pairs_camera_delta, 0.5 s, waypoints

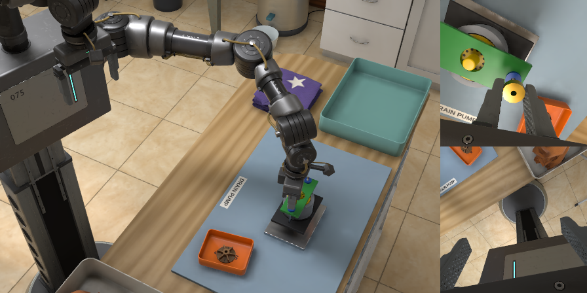R -279 -131 1254, 0 70 72, -73 50 -47, 110. L 201 151 1609, 1 70 72, -27 69 -67, 25. Base. Camera 2281, -1 -70 -72

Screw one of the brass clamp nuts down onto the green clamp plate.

R: position x=-1 y=+0 z=+0 | L: position x=+0 y=+2 z=+3 rotation rx=-0.1 ry=+0.1 rz=+0.1 grip=-6 | base forward=+0 left=+0 turn_left=+0.0
